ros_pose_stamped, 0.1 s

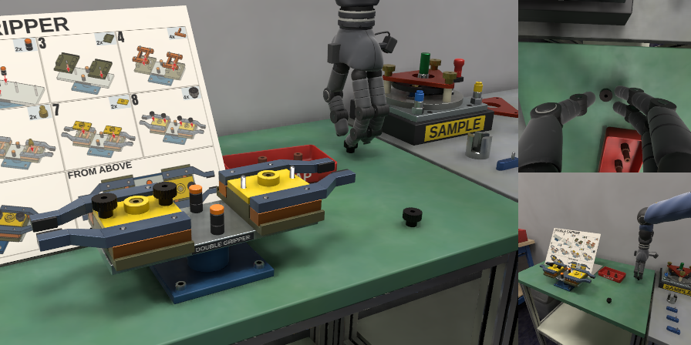R 772 -316 41, -1 -1 -100, -95 32 0, 31, tips 0 -27 176, 15 26 178, -15 26 178. Camera 179 495 362, 66 -65 -38, -70 -71 0
pose: {position: {x: 0.7719, y: -0.3162, z: 0.0415}, orientation: {x: 0.584, y: -0.812, z: 0.003, w: 0.005}}
gripper: {position: 0.0306}
thumb: {thumb_x: 0.0000, thumb_y: -0.0272, thumb_z: 0.1764}
index: {index_x: 0.0152, index_y: 0.0259, index_z: 0.1780}
middle: {middle_x: -0.0152, middle_y: 0.0260, middle_z: 0.1782}

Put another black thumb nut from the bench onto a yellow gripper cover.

pose: {position: {x: 0.7728, y: -0.3163, z: 0.0287}, orientation: {x: 0.584, y: -0.812, z: 0.003, w: 0.005}}
gripper: {position: 0.0225}
thumb: {thumb_x: 0.0000, thumb_y: -0.0234, thumb_z: 0.1764}
index: {index_x: 0.0152, index_y: 0.0209, index_z: 0.1780}
middle: {middle_x: -0.0152, middle_y: 0.0210, middle_z: 0.1782}
